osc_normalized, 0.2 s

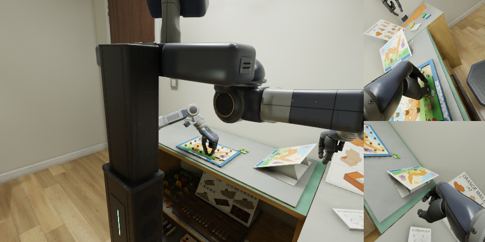R 403 -411 190, 3 2 -100, 91 42 4, 12, tips 15 28 125, 15 66 126, 6 44 74, -10 40 66, -21 39 60. L 371 45 42, 1 -4 -100, -17 98 -4, 1, tips 16 -35 124, 16 -56 125, 7 -45 63, -10 -43 56, -22 -42 51. Base. Camera -398 -443 518, 71 63 -32, 68 -74 4

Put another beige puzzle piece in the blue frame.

[0.000, 0.000, 0.000, 0.000, 0.000, 0.000, 0.75, 0.000, 0.000, 0.000, 0.000, 0.000, 0.000, 0.000, 0.000, 0.000, 0.000, 0.000, 0.000, 0.000, 0.000, 0.000, -0.003, 0.002, -0.014, 0.000, 0.000, 0.000, 1.00, 0.000, 0.000, 0.000, 0.000, 0.000, 0.000, 0.000, 0.000, 0.000, 0.000, 0.000, 0.000, 0.000, 0.000, 0.000, 0.000, 0.000, 0.000]
